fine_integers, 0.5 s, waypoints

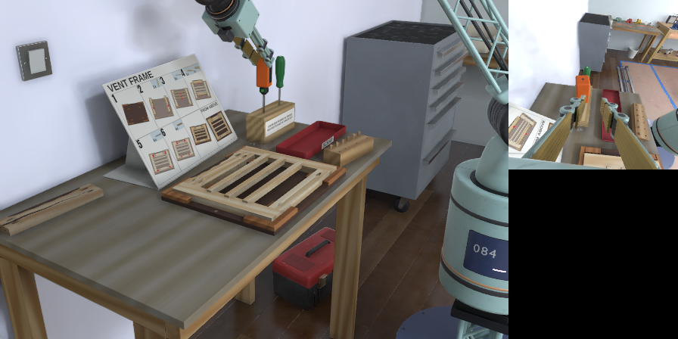R 116 -717 287, -73 1 -69, 2 100 -1, 39. Camera 1458 133 627, -77 -50 -40, -54 84 -1
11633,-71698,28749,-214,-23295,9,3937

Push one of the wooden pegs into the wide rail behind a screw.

12050,-55555,18071,-2052,-20774,-1343,2623
